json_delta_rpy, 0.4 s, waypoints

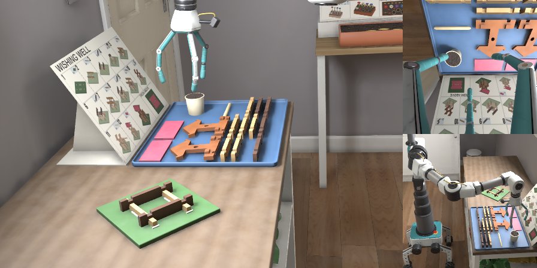R 672 -523 925, 9 1 -100, 52 85 5, 123, tips 0 -67 199, 58 34 199, -59 34 199. Base. Camera 315 948 1383, 20 -90 -38, -98 -18 -10

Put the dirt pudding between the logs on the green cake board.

{"arm": {"position": {"x": -5.1, "y": -58.0, "z": -39.7}, "rotation": {"roll": -0.6, "pitch": 5.6, "yaw": -0.4}, "grip": 0.47, "thumb": {"thumb_x": 0.0, "thumb_y": 21.5, "thumb_z": 0.0}, "index": {"index_x": -18.5, "index_y": -11.1, "index_z": 0.0}, "middle": {"middle_x": 18.4, "middle_y": -10.7, "middle_z": 0.0}}, "base": {"forward": 0.0, "left": -0.1, "turn_left": 0.0}}
